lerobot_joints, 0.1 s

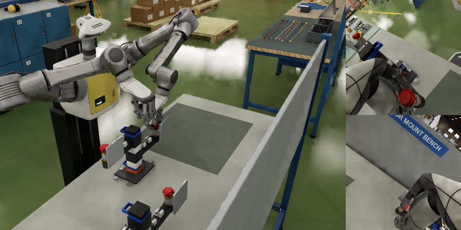R joints 106 88 -75 128 88 -79 66, 565 -278 357, 0 0 -100, 100 0 0, 11, tips 15 32 134, 17 70 135, 7 47 80, -11 44 71. L joints 121 46 -103 128 119 -32 -15, 441 -27 159, 5 17 -98, 23 96 17, 37, tips 14 -21 134, 26 -74 136, 7 -74 135, -11 -44 72. Torso joints 618. Base. Camera 1158 -1095 940, -44 75 -50, 86 51 1
{"right_j1.pos": 106.0, "right_j2.pos": 87.8, "right_j3.pos": -74.6, "right_j4.pos": 128.3, "right_j5.pos": 88.4, "right_j6.pos": -78.7, "right_j7.pos": 66.4, "right_grip.pos": 10, "right_thumb_x.pos": 15.5, "right_thumb_y.pos": 31.5, "right_thumb_z.pos": 133.9, "right_index_x.pos": 16.7, "right_index_y.pos": 69.6, "right_index_z.pos": 134.9, "right_middle_x.pos": 6.7, "right_middle_y.pos": 46.9, "right_middle_z.pos": 80.1, "right_ring_x.pos": -10.6, "right_ring_y.pos": 43.5, "right_ring_z.pos": 71.0, "left_j1.pos": 120.9, "left_j2.pos": 46.0, "left_j3.pos": -103.4, "left_j4.pos": 128.3, "left_j5.pos": 119.0, "left_j6.pos": -32.1, "left_j7.pos": -15.3, "left_grip.pos": 36, "left_thumb_x.pos": 13.7, "left_thumb_y.pos": -20.8, "left_thumb_z.pos": 134.1, "left_index_x.pos": 26.2, "left_index_y.pos": -73.8, "left_index_z.pos": 136.4, "left_middle_x.pos": 7.0, "left_middle_y.pos": -73.8, "left_middle_z.pos": 135.1, "left_ring_x.pos": -10.6, "left_ring_y.pos": -43.7, "left_ring_z.pos": 71.5, "t1.pos": 617.6, "forward.pos": 0.0, "left.pos": 0.0, "turn_left.pos": 0.0}

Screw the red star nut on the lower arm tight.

{"right_j1.pos": 105.9, "right_j2.pos": 87.9, "right_j3.pos": -74.6, "right_j4.pos": 128.5, "right_j5.pos": 88.3, "right_j6.pos": -78.6, "right_j7.pos": 66.4, "right_grip.pos": 10, "right_thumb_x.pos": 15.8, "right_thumb_y.pos": 31.6, "right_thumb_z.pos": 133.9, "right_index_x.pos": 16.6, "right_index_y.pos": 68.9, "right_index_z.pos": 134.8, "right_middle_x.pos": 7.0, "right_middle_y.pos": 46.3, "right_middle_z.pos": 79.7, "right_ring_x.pos": -10.6, "right_ring_y.pos": 43.7, "right_ring_z.pos": 70.7, "left_j1.pos": 110.3, "left_j2.pos": 44.1, "left_j3.pos": -89.9, "left_j4.pos": 121.0, "left_j5.pos": 128.8, "left_j6.pos": -51.0, "left_j7.pos": -46.0, "left_grip.pos": 18, "left_thumb_x.pos": 15.7, "left_thumb_y.pos": -43.8, "left_thumb_z.pos": 129.1, "left_index_x.pos": 24.2, "left_index_y.pos": -60.8, "left_index_z.pos": 132.4, "left_middle_x.pos": 6.0, "left_middle_y.pos": -61.8, "left_middle_z.pos": 131.1, "left_ring_x.pos": -10.6, "left_ring_y.pos": -43.7, "left_ring_z.pos": 68.5, "t1.pos": 619.0, "forward.pos": 0.0, "left.pos": 0.1, "turn_left.pos": 0.0}
